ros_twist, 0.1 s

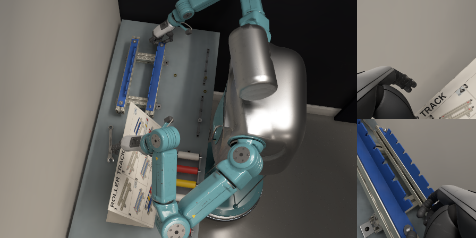R 428 -406 879, 0 -1 -100, 93 37 0, 17, tips 17 24 107, 17 69 108, 6 44 74. L 419 236 1142, 0 0 -100, -100 0 0, 96, tips 15 12 123, 21 -106 124, 4 -106 125. Base. Camera 262 657 2365, 2 -42 -91, -99 -14 4

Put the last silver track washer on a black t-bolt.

right_twist: {linear: {x: -0.095, y: 0.147, z: 0.064}, angular: {x: 0.04, y: 0.03, z: 0.85}}
right_gripper: {position: 0.017}
right_thumb: {thumb_x: 0.000, thumb_y: 0.000, thumb_z: 0.000}
right_index: {index_x: 0.000, index_y: 0.000, index_z: 0.000}
right_middle: {middle_x: 0.000, middle_y: 0.000, middle_z: 0.000}
left_twist: {linear: {x: 0.000, y: 0.000, z: 0.000}, angular: {x: 0.00, y: 0.00, z: 0.00}}
left_gripper: {position: 0.096}
left_thumb: {thumb_x: 0.000, thumb_y: 0.000, thumb_z: 0.000}
left_index: {index_x: 0.000, index_y: 0.000, index_z: 0.000}
left_middle: {middle_x: 0.000, middle_y: 0.000, middle_z: 0.000}
cmd_vel: {linear: {x: 0.000, y: 0.000}, angular: {z: 0.00}}
